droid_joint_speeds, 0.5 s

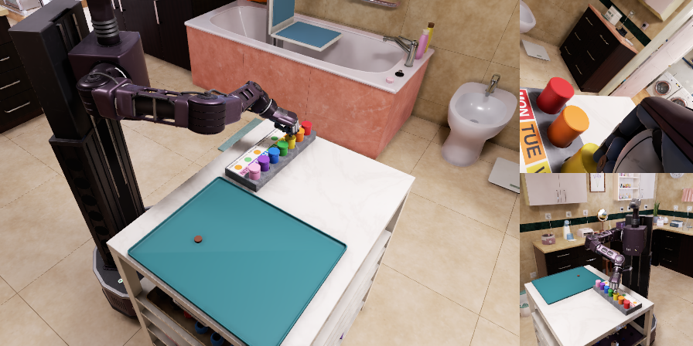R joints 94 19 -109 99 -140 68 -85, 574 18 82, 20 2 -98, 98 4 20, 0, tips 18 37 68, 14 41 105, 5 37 62, -8 34 55, -19 33 50. Torso joints 615. Base. Camera 559 -996 823, -6 74 -67, 100 9 1

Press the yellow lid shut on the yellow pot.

[0.12, 0.15, 0.03, 0.19, 0.07, -0.04, -0.12, 1.00, 0.000, 0.000, 0.000, 0.001, -0.004, -0.003, 0.000, 0.000, 0.000, 0.000, 0.000, 0.000, 0.000, 0.000, 0.000, 0.001, 0.000, 0.000, 0.000]
